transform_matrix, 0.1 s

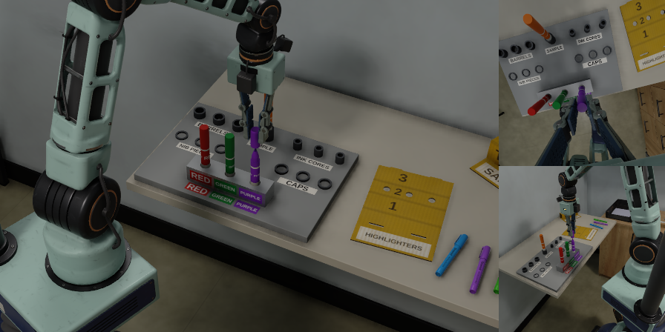R 458 14 203, 1 0 -100, 32 -95 0, 19. Base. Camera -453 -878 1270, 52 52 -67, 71 -70 0
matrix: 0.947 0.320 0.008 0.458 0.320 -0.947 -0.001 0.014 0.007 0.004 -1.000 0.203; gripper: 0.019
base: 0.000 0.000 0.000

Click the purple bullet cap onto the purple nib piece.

matrix: 0.947 0.320 0.009 0.458 0.320 -0.947 -0.001 0.014 0.008 0.004 -1.000 0.201; gripper: 0.008
